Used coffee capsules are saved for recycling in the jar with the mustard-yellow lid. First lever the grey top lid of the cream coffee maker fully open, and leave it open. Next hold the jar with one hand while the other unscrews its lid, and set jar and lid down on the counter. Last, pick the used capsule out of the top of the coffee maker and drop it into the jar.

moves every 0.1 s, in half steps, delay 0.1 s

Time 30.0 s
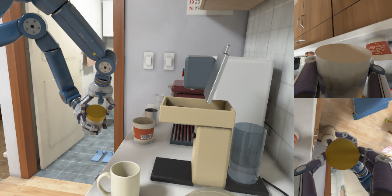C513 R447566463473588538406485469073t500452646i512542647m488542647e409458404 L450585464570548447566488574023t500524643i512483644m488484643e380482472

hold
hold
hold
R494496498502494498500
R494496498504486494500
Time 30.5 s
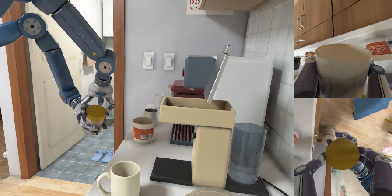C513 R447566463473588538407486467073t500452646i512542647m488542647e409458404 L450585464570548447566488574023t500523643i512483644m488484643e380482472

R494498498506482492500
R494498498506478490500
R496498498509476488500
R496498496509474488500
R494498496509472488500 Li500509498m500509498
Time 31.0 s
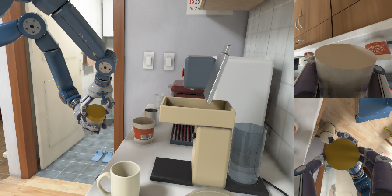C513 R447566463473588539413495450073t500452646i512542647m488542647e409458404 L450585465571548449564486576017t500522642i512488643m488488643e380481471

R494498496509470486500 L494494494
R496496496509466484500 L494494494496508502500
R496496496511462482500 L494494494496510504500
R496498496515454481500 L492494494494514506500
R496498496517446477500 L492494492494516504500
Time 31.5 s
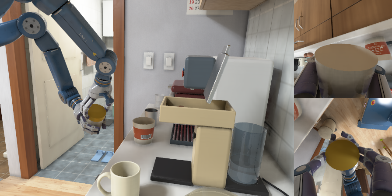C513 R447566463473588539431510428073t500452646i512542647m488542647e409458404 L450585464569549447566488574017t500522642i512488643m488487643e380481472

R496498496519434471500 L494496492494516504500
R498498496522426467500 L494494494494516506500
R498498496526414463500 L492494494494516506500
R498498496528406459500 L492494494494518506500
R498498496528402457500 L492494496494518506500
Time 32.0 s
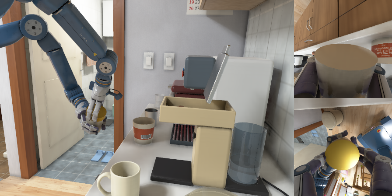C513 R448566463473588539501541409072t500452645i512541647m488542647e410458404 L449585463559550437575495566017t500522642i512488643m488488643e379483476

R498498498528400455500 L490494496494518506500
R496500498528400457500 L490494496494516506500
R496498498528402457500 L490494498496516506500
R498498498530402457500 L490494496496518506500
R498498498530400455500 L490494496496518506500
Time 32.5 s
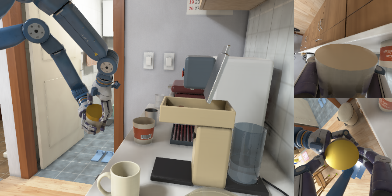C513 R449566463473588539583542464073t500451645i512541647m488541647e410458404 L448585462545550426584502554017t500522642i512488643m488488643e379487479

R496498500528402457500 L490494496494516506500
R496496500528404457500 L490492498494516506500
R494496500530400455500 L490492498494516506500
R494496500530400457500 L490492498496516504500
R494498500530402457500 L490492498496516504500
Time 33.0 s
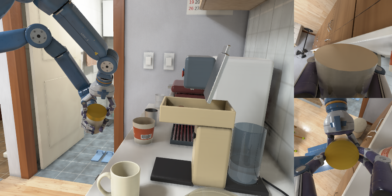C513 R449565464473588538584502554073t500451645i512541647m488541647e410458404 L446585461531549419591510541017t500522642i512488643m488488643e380491481

R494498498530402457500 L490494496494516504500
R492498498528400459500 L488492495494516504500
R492498498528402459500 L488492497496516504500
R492498498530400457500 L490492498496516504500
R492498498530400457500 L488492497496518504500t500480493i500507498m500507499
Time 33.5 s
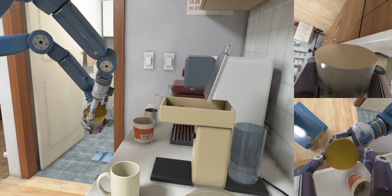C513 R448565464473588539503460592073t500452645i512541647m488541647e409458404 L445585461516547413595518527017t500522642i512488643m488488643e381498483

R492498496528400457500 L488492497496516504500
R494498496528400455500 L486492497496516506500
R494498496530400455500 L484494495494516508500
R494498496528404457500 L480496493494516508500
R494498494524418465500 L480498493496514506500
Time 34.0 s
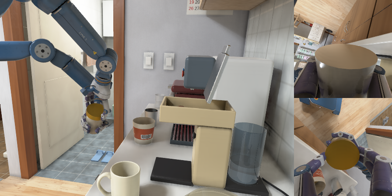C513 R447564464473588539420457541072t500452645i512541647m488542647e409458404 L443584461500543410596525512017t500522642i512488643m488487644e382507484

R494496494519436471500 L478498491496510506500
R496494494513454479500 L476500489496506506500
R496492494507474488500 L476500489496504506500
R496492496504486494500 L476500489
R494496498 Lm500509497
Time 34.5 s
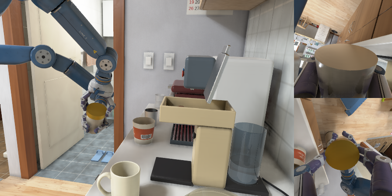C513 R448563463473588538405470503072t500452645i512541647m488542647e409457403 L442584461493541409596527505017t500522642i512488643m488487644e382511484

hold
hold
R496492494500504502500
R500486492498506502500
R513482485494508502500
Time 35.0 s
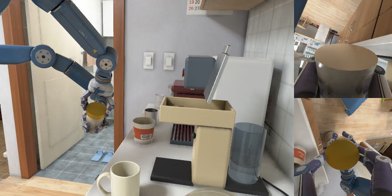C513 R448562462473588538405469506072t500452645i512541647m488542647e409456402 L442584461493541409596527505017t500522642i512488643m488488643e382511484

R527480479488508499500
R551492472482506495500
R569510469476502491500
R580536468475500487500m500476495
R584556466473498483500
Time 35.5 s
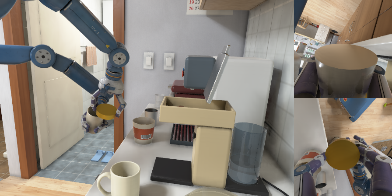C513 R464564455479595524404476514072t500453645i512542647m488543647e418461399 L442584461494541409596527505017t500522642i512488643m488488643e382511484

R580572466473498479500
R571580469477498479500
R561584473481498479500 L477502487
R551584476483498481500 Lt500480492i500506499m500507499
R535576482489500485500
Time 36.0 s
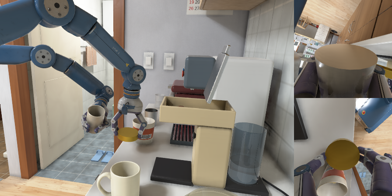C513 R484586447495600503401494515072t500453645i512542647m488543647e430479403 L443584461494541409596526505017t500522642i512488643m488488643e382511484

R519564487492500490500
R506546492
R496532496t500523497i500481497m500482497
R494518498t500508500i500494500m500494500 Li500508498m500509497
R494508498t500499500i500501500m500501500
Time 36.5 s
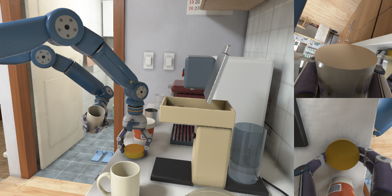C513 R488598445499600500401499516073t500452645i512542647m488543647e433488405 L442584461494541409596527505017t500522642i512487644m488487644e382511484

R494498498500500498500t500497500i500503500m500503500
Rt500495500i500505500m500505500
R494494498t500491500i500512500m500511500
Rt500494500i500510500m500509500
Rt500498500i500506500
